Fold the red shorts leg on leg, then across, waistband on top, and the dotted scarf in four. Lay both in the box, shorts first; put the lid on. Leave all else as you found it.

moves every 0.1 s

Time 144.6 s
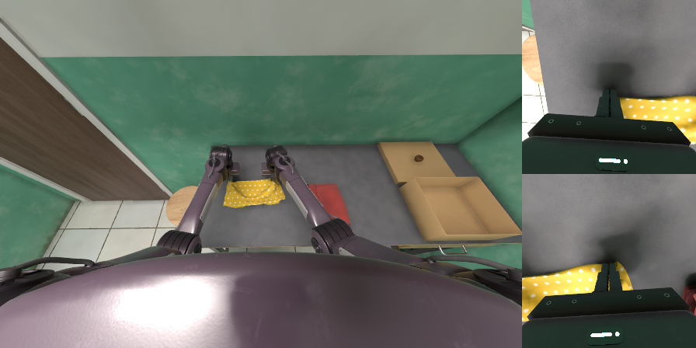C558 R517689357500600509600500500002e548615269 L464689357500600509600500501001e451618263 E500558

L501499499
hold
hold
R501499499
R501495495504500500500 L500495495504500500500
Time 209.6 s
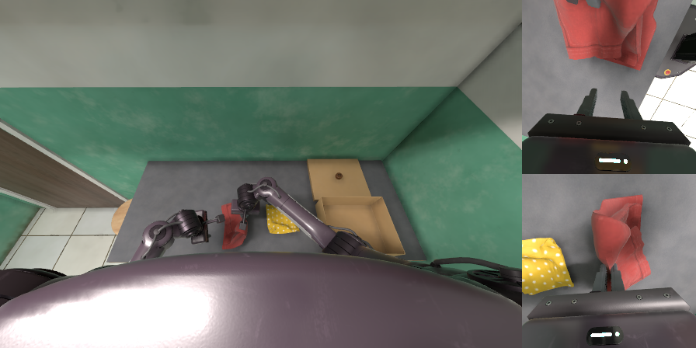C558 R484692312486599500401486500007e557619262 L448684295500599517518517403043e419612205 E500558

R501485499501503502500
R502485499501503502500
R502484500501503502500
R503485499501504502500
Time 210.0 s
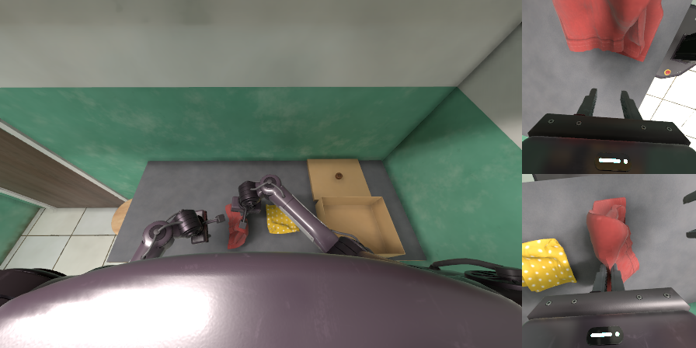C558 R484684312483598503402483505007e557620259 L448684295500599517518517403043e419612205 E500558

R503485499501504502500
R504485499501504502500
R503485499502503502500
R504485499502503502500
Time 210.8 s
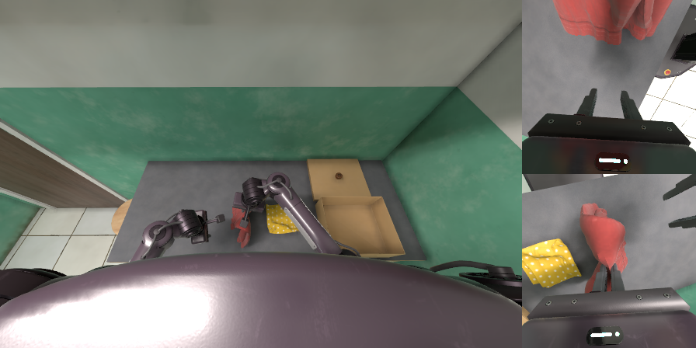C558 R486675312479598507403479512007e555622252 L448684295500598517518517403043e419612206 E500558

R501499499
hold
hold
hold
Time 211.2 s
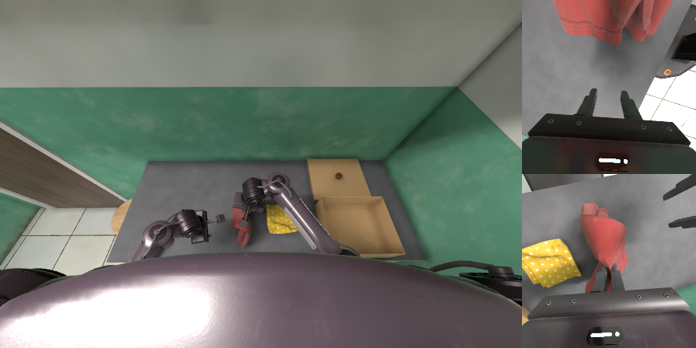C558 R486675312480598507403479513007e555622251 L448684295500598517518517403043e419612206 E500558

hold
hold
hold
hold
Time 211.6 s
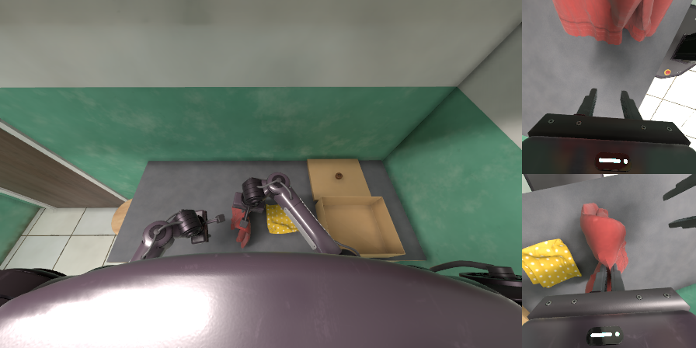C558 R486675312480598507403479512007e555622251 L448684295500599517518517403043e419612206 E500558

hold
hold
hold
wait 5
R502493501501504501500
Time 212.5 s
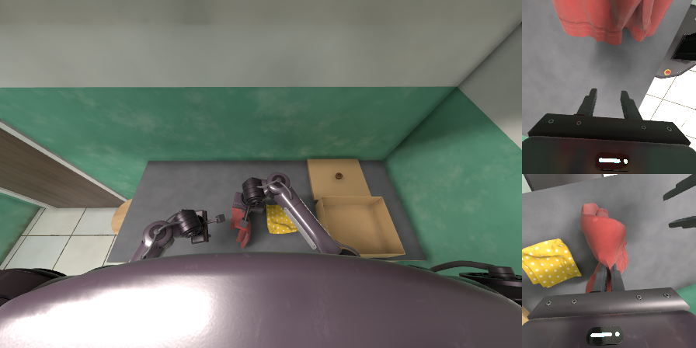C558 R486675312480598507403479512007e555622251 L448684295500599517518517403043e419612206 E500558

R503486502502507502500
R505484502502508501500
R507484503502508501500
R508485504501508501500e490501485
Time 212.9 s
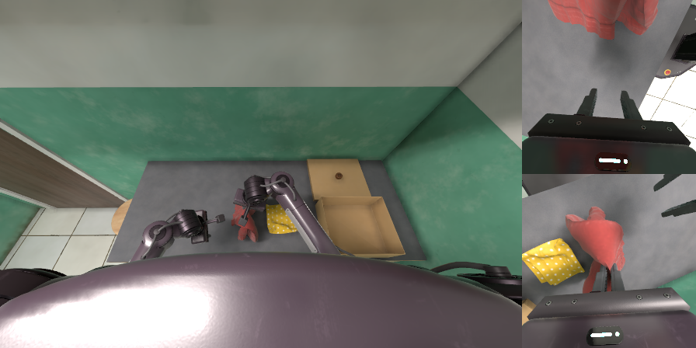C558 R488669313479597512405477523007e553623248 L448684295500598517518517403043e419612206 E500558

R509485505501508501500e490502485
R510486505502507501500
R512487506502508501500
R513486506503511502500
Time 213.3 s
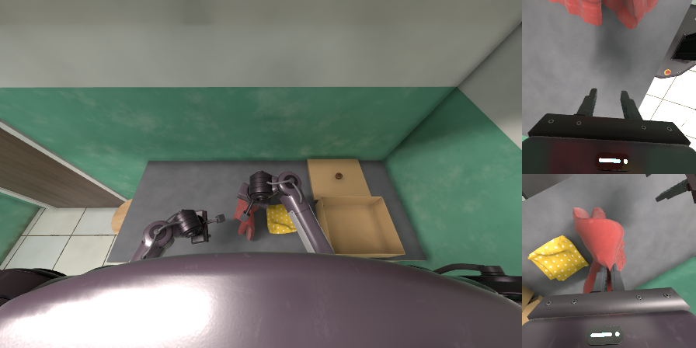C558 R492663316479596517409475533006e550623242 L448684295500599517518517403043e419612206 E500558

R515486507504513502500
R519486508504513502500
R521486509504513502500
R524487510504513502500
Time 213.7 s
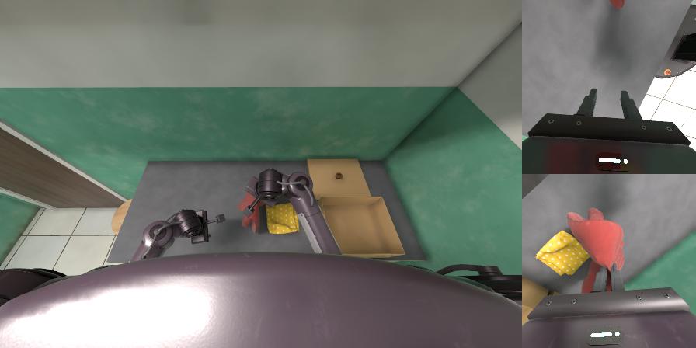C558 R500657320481595526418470549006e555624240 L448684295500598517518517403043e419612206 E500558

R526487511504514502500
R527488511504514502500
R529488511504513503500
R530490510503513502500
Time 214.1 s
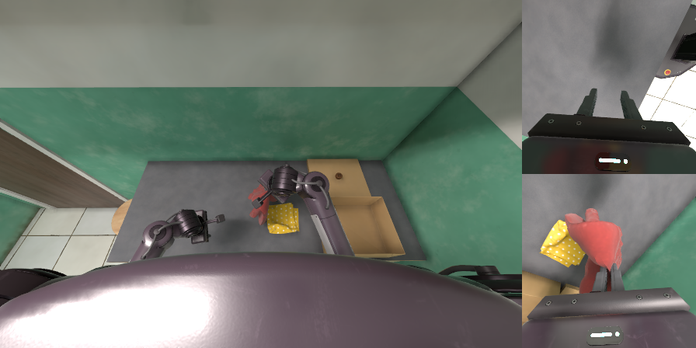C558 R510653325483593534429465561006e561624238 L448684295500599517518517403043e419612206 E500558

R530491509503514502500
R528492508504514502500
R528494507505513502500
R528496506505511503500
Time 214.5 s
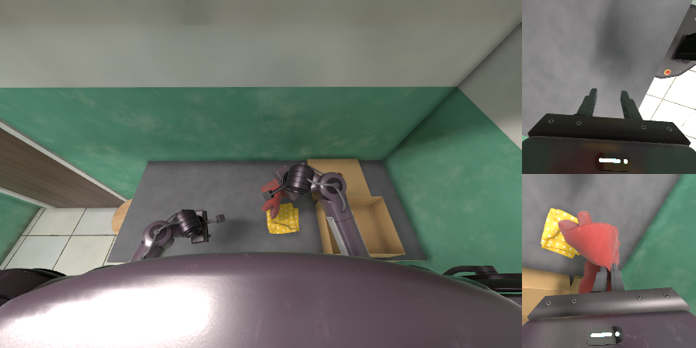C558 R522649329488590542444459572006e571623236 L448684295500598517518517403043e419612206 E500558

R527497506505510504500
R526497505504510504500
R526497505504510504500
R525497505505509504500
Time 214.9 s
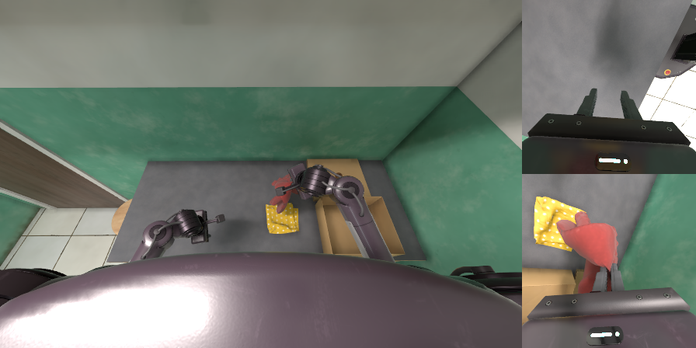C558 R535648332491586550460451577006e583620233 L448684295500599517518517403043e418612206 E500558

R526497505505509503500
R527497504505509504500
R527497504505509504500
R526497503505509504500
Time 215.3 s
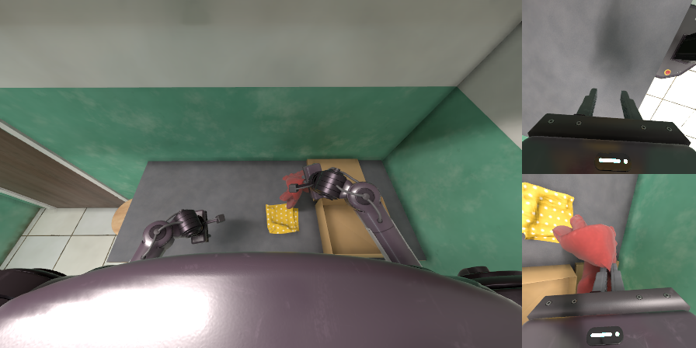C558 R547647335493582557474443578006e595614229 L448684295500599517518517403043e418612206 E500558

R527498503505509504500e518488487
R527498503505510504500e515488486
R527497503505510503500e514488487
R527497502505509503500
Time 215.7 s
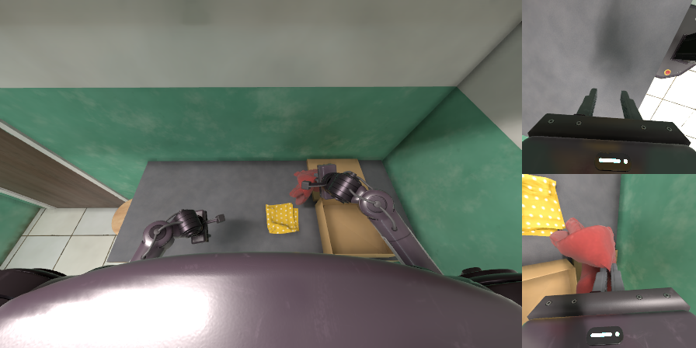C558 R559647337498577564488437576006e602609224 L448684295500599517518517403043e418612206 E500558

R526498501505508504500
R516498500503505502500
hold
R500499499501501500500
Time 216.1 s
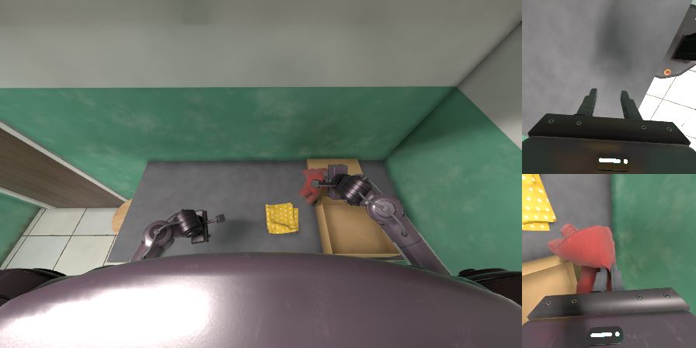C558 R566646337500574567496433574006e605606220 L447684295500598517518517403043e418612206 E500558

hold
hold
R499499499500500500500
hold
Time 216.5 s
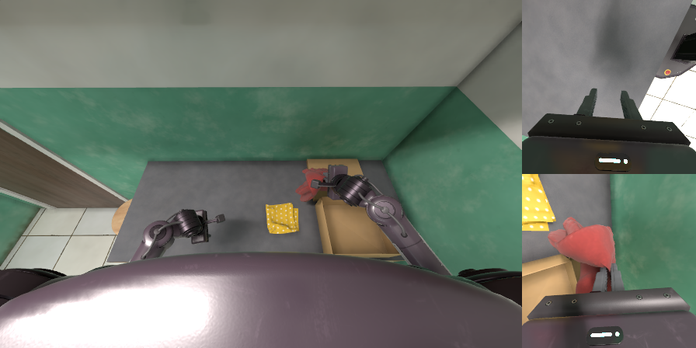C558 R566647337500574567497433574006e605606220 L448684295500599517518517403043e418612206 E500558

hold
B500498500
B500490500
B500478500
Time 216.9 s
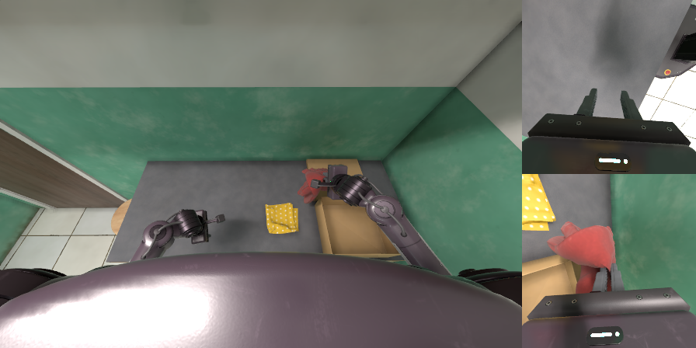C558 R566646337501574567496433574006e607606220 L448684295500598517518517403043e420612206 E500558

B500465500
B499455500
B499449499
B499447499
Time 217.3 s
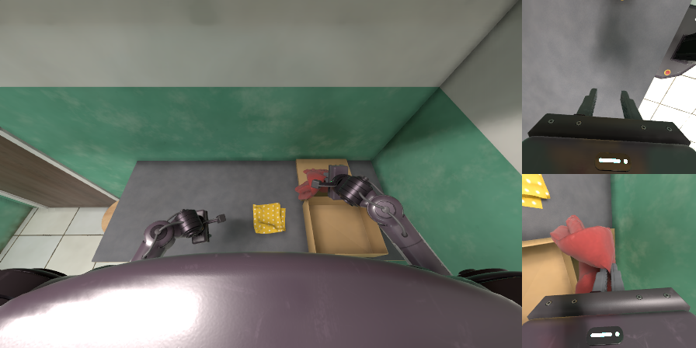C558 R567647337501574567497433574006e606606220 L448684295500599517518517403043e419612206 E500558

B500449500
B500454500
R496498499 B500462500
B499473500
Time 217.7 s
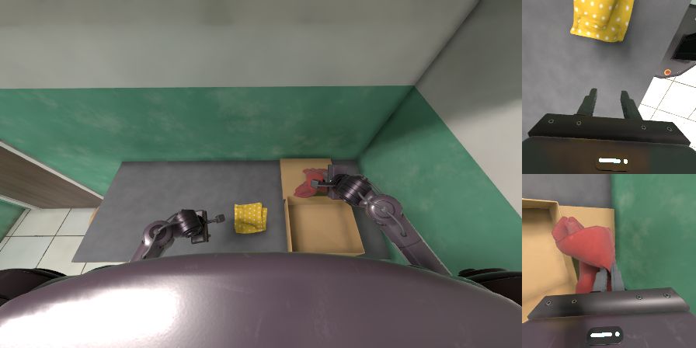C558 R565647337500574567497433574006e604606220 L447684295499599517518517403043e417612206 E500558

B499486500
hold
hold
hold
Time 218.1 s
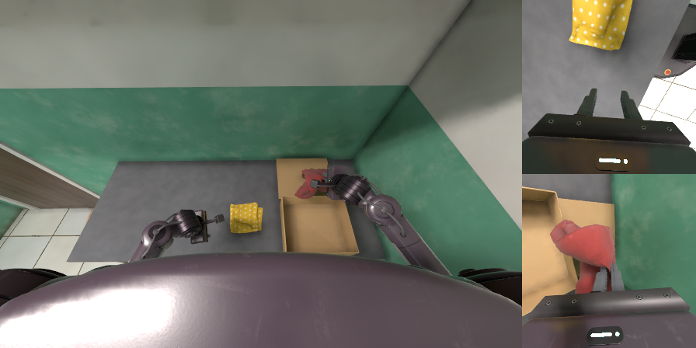C558 R565646337500574567496433574006e605606220 L447684295500598517518517403043e418612206 E500558

hold
hold
hold
hold
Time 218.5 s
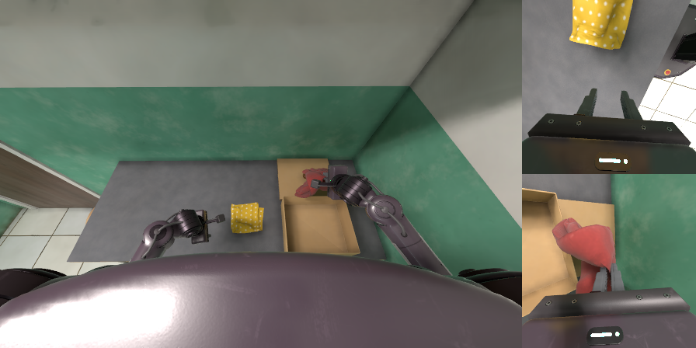C558 R566647337500574567497433574006e605606220 L448684295500599517518517403043e418612206 E500558

hold
hold
hold
hold
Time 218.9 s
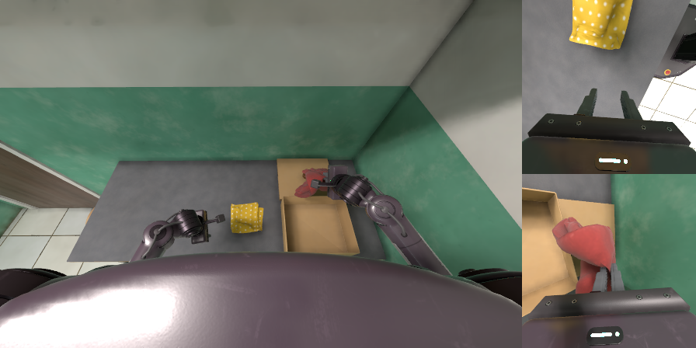C558 R566647337500574567497433574006e605606220 L448684295500598517518517403043e418612206 E500558

hold
hold
hold
hold
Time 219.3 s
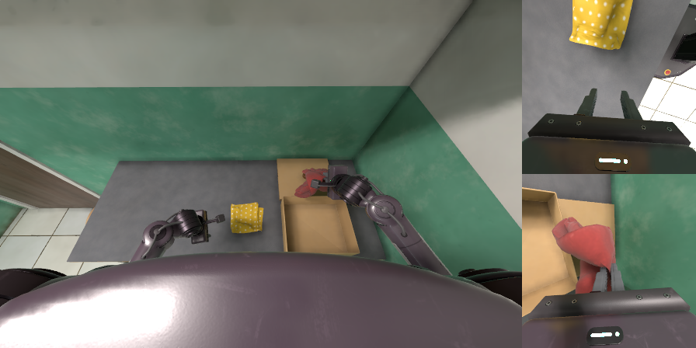C558 R566647337500574567497433574006e605606220 L448684295500598517518517403043e418612206 E500558

hold
hold
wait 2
R500504495499500500500
R500509492498500500500
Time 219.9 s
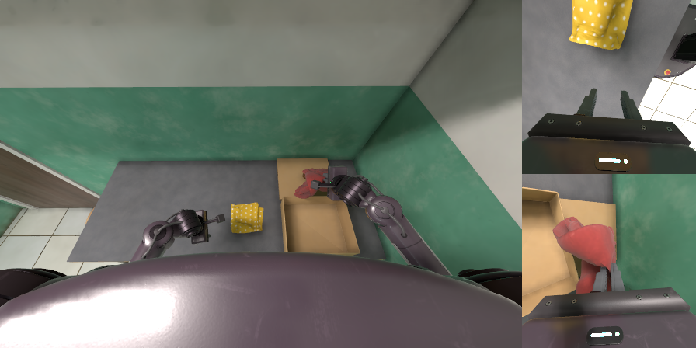C558 R566647337500575567496433575006e605606220 L448684295500599517518517403043e418612206 E500558

R500511490498500500500
R500510490498500500500
R501511490498500500500
R500511490498500501500
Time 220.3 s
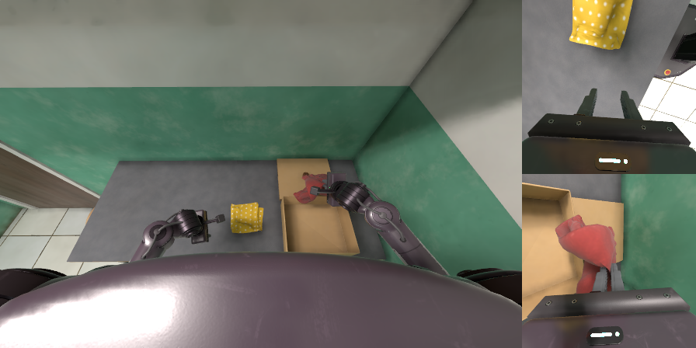C558 R566653332500577564496437577006e606605218 L448684295500598517518517403043e418612206 E500558

R500511490498500501500
R500511489498500500500
R500511488498500500500
R500510488497501500500
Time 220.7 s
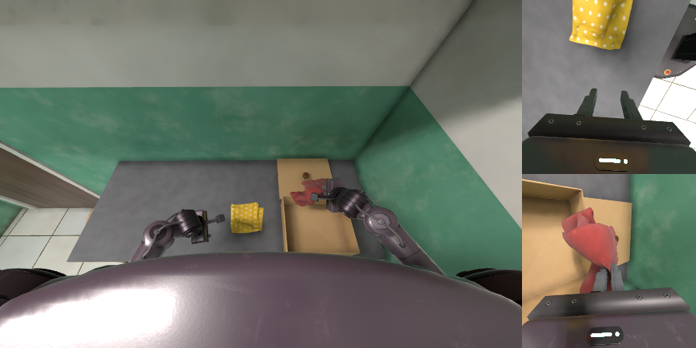C558 R566658328500579561496439579006e607603215 L448684295500599517518517403043e418612206 E500558

R500511488497501500500
R500511488498500500500
R500511487498500500500
R500511486497500500500
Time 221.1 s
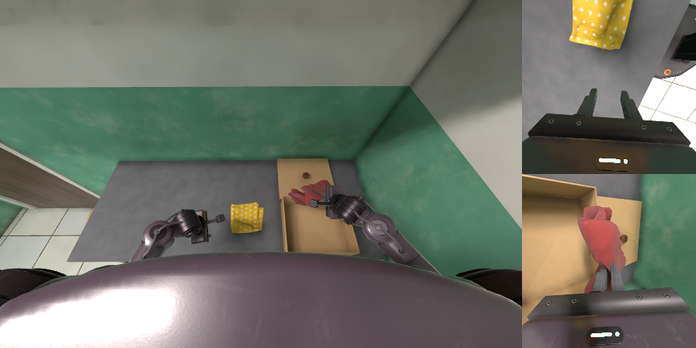C558 R567664323500582558497442582006e608602213 L448684295500599517518517403043e418612206 E500558

R500511486497500500500
R500511485497500500500
R500511485497500500500
R500510487497500500500
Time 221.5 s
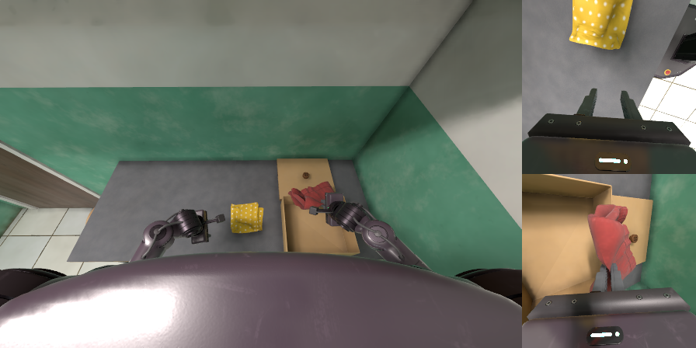C558 R567668318500584554496446584006e608600211 L448684295500598517518517403043e418612206 E500558

R500506491
hold
R500499499
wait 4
R499499499
hold
hold
hold
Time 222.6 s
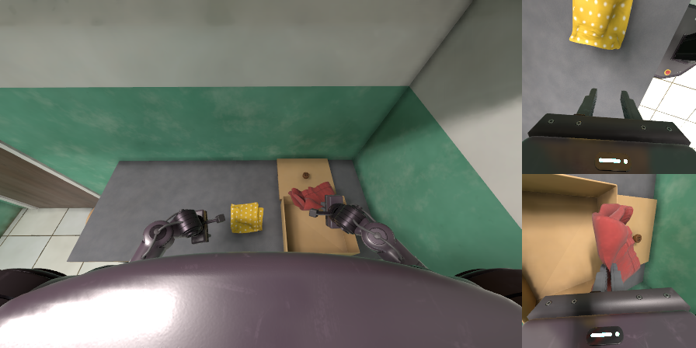C558 R567670316500585553496447585006e608600210 L448684295500598517518517403043e418612206 E500558

R499504493499500500500
R499509487497500500500
R500510485496500500500
R500510485496501500500
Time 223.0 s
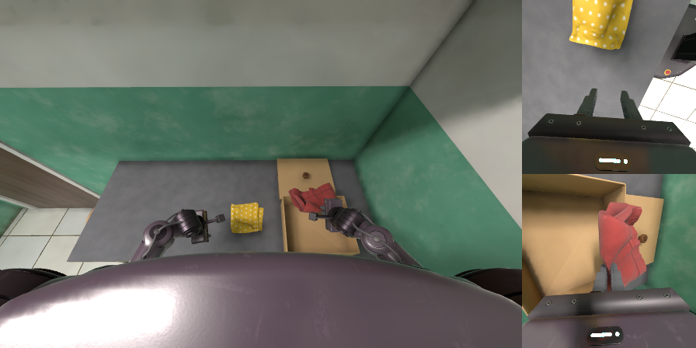C558 R567673312500587550496450587006e609599209 L448684295500598517518517403043e418612206 E500558

R500510485497501500500
R499509486497500500500
R499509487496500500500e497501495
R500509487496500500500e496501495
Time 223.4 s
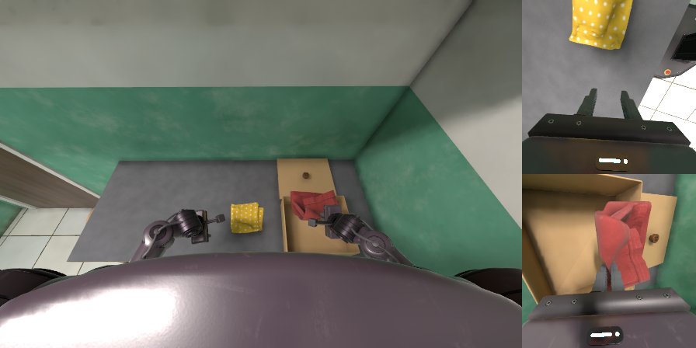C558 R567678306500589545497455589006e608598207 L448684295500599517518517403043e418612206 E500558

R500509487496500500500
R499509487495500500500
R499509486494500500500
R500508486494500500500
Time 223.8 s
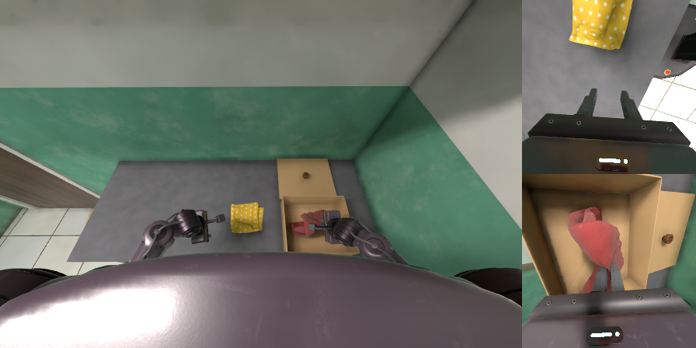C558 R567682301500592539496461592006e607599206 L448684295500598517518517403043e418612206 E500558

R500508486494500500500
R500508487494500500500
R500509489494500500500
R499509491495500500500
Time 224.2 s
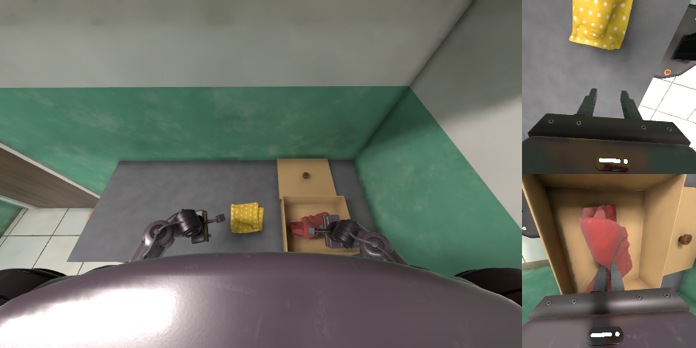C558 R567686295500595530496470595006e605600206 L448684295500599517518517403043e418612206 E500558

R499508493495500500500
R499508494495500500500
R499509495495500500500
R500509495495500500500
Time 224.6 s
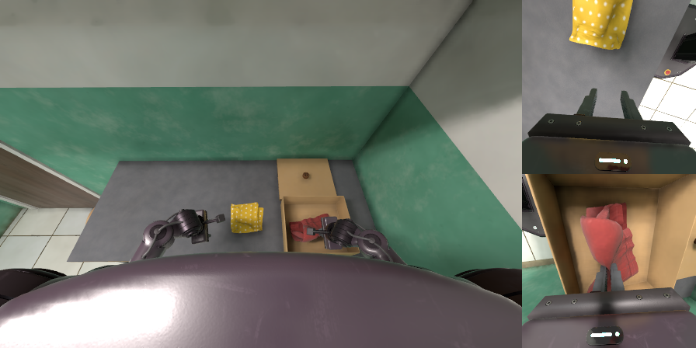C558 R567690293500597523496477597006e602604207 L448684295500598517518517403043e418612206 E500558

R500509496495501500500
R500510496496501500500
R500509496496500500500
R500508496496499500500
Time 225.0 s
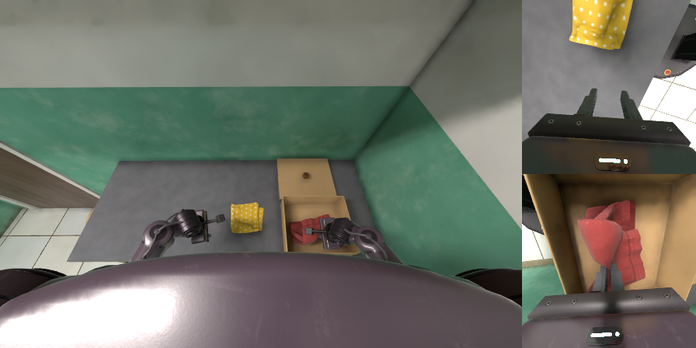C558 R567695291500599516497484599006e599607208 L448684295500598517518517403043e418612206 E500558

R500505499497500500500
hold
R500500499
hold
hold
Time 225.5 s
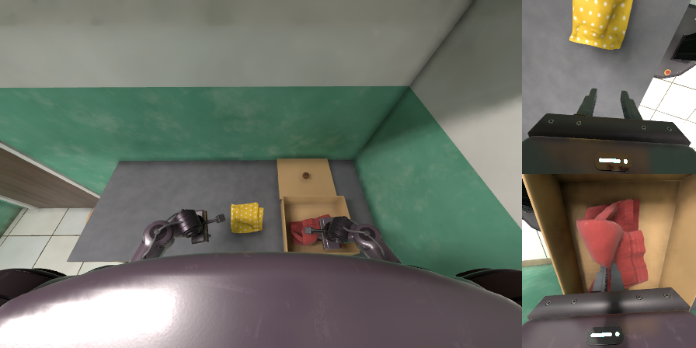C558 R567696291500599514496486599006e597608210 L448684295500598517518517403043e418612206 E500558

R500503499501500500500
R500507500
R500508500502501500500
R500507500
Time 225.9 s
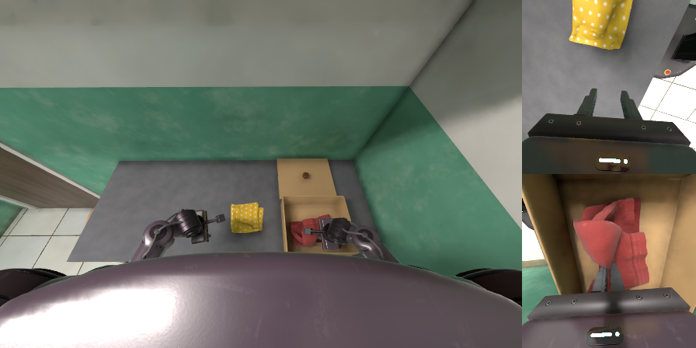C558 R567699292500599516497484599006e599608210 L448684295500599517518517403043e418612206 E500558

R501507500502501500500
R500507501
R500507501502500500500
R500507502
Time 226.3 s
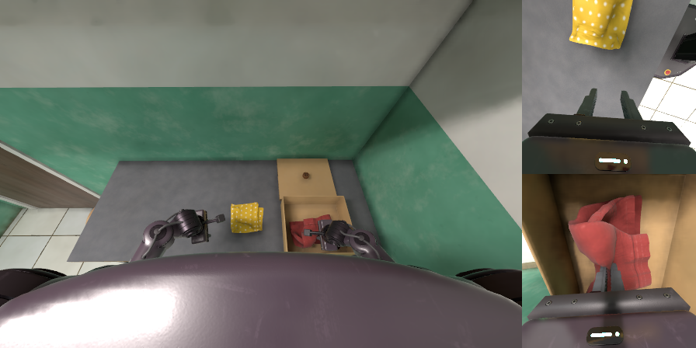C558 R567702292500598518498482598006e600607211 L448684295500598517518517403043e418612206 E500558

R500507502500501500500
R499506502
R499507502499501500500
R499507503498501501500
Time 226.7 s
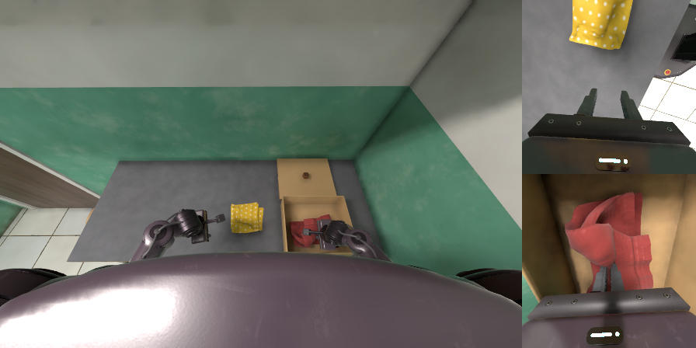C558 R567705294501598518499482598006e599609213 L448684295500598517518517403043e418612206 E500558

R500506504
R500506505498500500500
R500507505
R500507505498501500500
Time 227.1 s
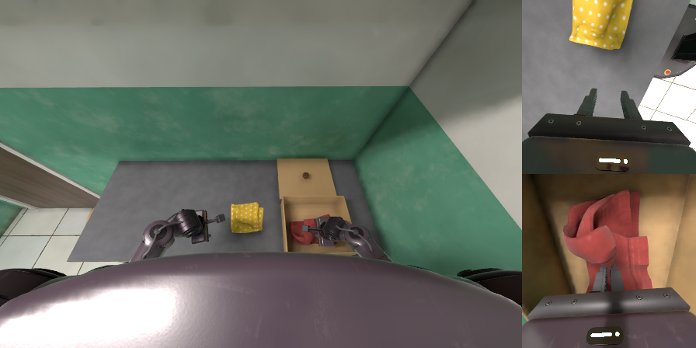C558 R567707296500599515499485599006e596611216 L448684295500598517518517403043e418612206 E500558

R500506503
hold
hold
hold
